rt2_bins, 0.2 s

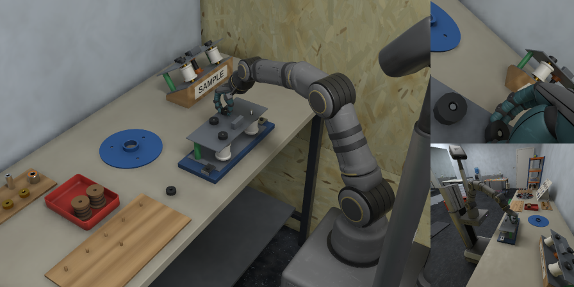R 588 -170 111, 0 0 -100, 96 -28 0, 21, tips 9 22 104, 21 53 104, 7 59 105. Base. Camera -183 929 1012, 47 -64 -61, -81 -58 -2

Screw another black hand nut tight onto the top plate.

0 128 128 128 128 128 128 255 128 125 129 128 129 129 128 129 128 128 128 128
